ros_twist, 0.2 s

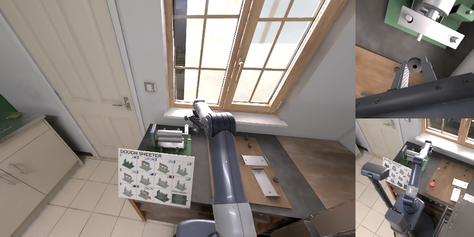R 684 95 185, 0 0 -100, 74 67 0, 27. Base. Camera 28 163 798, 78 8 -61, 10 -99 0

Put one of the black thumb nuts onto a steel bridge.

twist: {linear: {x: -0.074, y: 0.137, z: 0.130}, angular: {x: 0.03, y: 0.00, z: 1.56}}
gripper: {position: 0.018}
cmd_vel: {linear: {x: 0.000, y: 0.000}, angular: {z: 0.00}}
